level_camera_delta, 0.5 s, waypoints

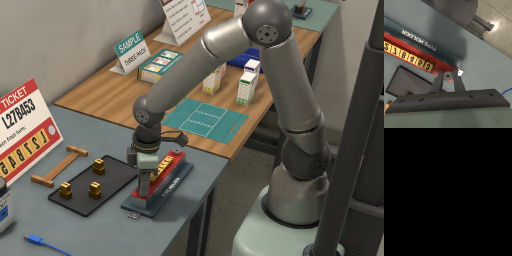R -27 943 1301, 0 100 0, 19 0 -98, 23. Camera 1006, 5 50 86, 99 -10 0

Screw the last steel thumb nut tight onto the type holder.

R500500500500500500515
